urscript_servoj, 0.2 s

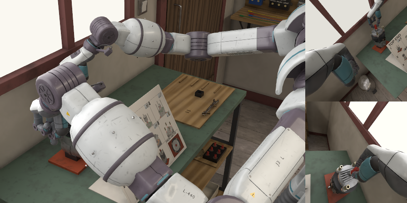R joints 80 18 -57 81 51 -72 18, 837 70 306, 3 3 -100, 83 56 4, 4, tips 21 42 153, 23 78 154, 9 55 79. L joints 57 64 -19 98 80 -83 -11, 677 474 401, 0 0 -100, -87 50 0, 0, tips 29 -55 100, 26 -61 154, 8 -55 93. Torso joints 540. Base. Camera 178 1207 1038, 25 -82 -51, -95 -31 3
servoj([1.3980, 0.3097, -0.9903, 1.4135, 0.8931, -1.2618, 0.3114]) # right
rq_move(247) # right
set_thumb([0.021, 0.042, 0.153]) # right
set_index([0.023, 0.078, 0.154]) # right
set_middle([0.009, 0.055, 0.079]) # right
servoj([0.9983, 1.1164, -0.3313, 1.7117, 1.4045, -1.4435, -0.1875]) # left
rq_move(255) # left
set_thumb([0.029, -0.055, 0.100]) # left
set_index([0.026, -0.061, 0.154]) # left
set_middle([0.008, -0.055, 0.093]) # left
set_torso([0.540])
set_base([0.000, 0.000, 0.0000])

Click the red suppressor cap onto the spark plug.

servoj([1.3936, 0.3088, -0.9925, 1.4080, 0.8906, -1.2565, 0.3082]) # right
rq_move(255) # right
set_thumb([0.025, 0.066, 0.144]) # right
set_index([0.028, 0.054, 0.146]) # right
servoj([1.0028, 1.1146, -0.3321, 1.7094, 1.4036, -1.4454, -0.1883]) # left
set_thumb([0.030, -0.055, 0.100]) # left
set_index([0.026, -0.060, 0.154]) # left
set_base([0.000, 0.000, -0.0002])
